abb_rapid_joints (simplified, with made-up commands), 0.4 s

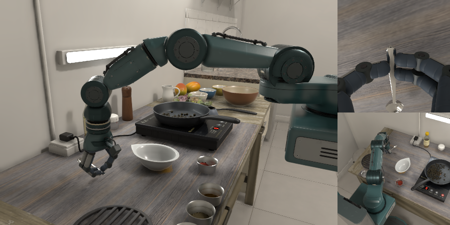R joints -27 0 72 52 -3 53 -44, 594 262 59, 7 -2 -100, 30 96 0, 3, tips 0 -11 108, 10 8 108, -10 6 109. Torso joints 729. Camera 158 744 426, 42 -86 -30, -90 -44 1
MoveAbsJ [-26.7,-0.4,72.2,52.2,-3.4,52.7,-43.6], v10, fine, tool0;
g_MoveTo 3.5;
Set_thumb [0.0,-10.9,107.8];
Set_index [9.7,7.5,108.5];
Set_middle [-9.7,6.5,109.4];
Set_torso [729.3];

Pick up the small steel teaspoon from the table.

MoveAbsJ [-26.8,-0.5,71.4,53.2,-3.4,52.5,-43.5], v10, fine, tool0;
g_MoveTo 0.0;
Set_thumb [0.0,-8.1,106.2];
Set_index [9.7,6.9,107.6];
Set_middle [-9.7,2.5,107.3];
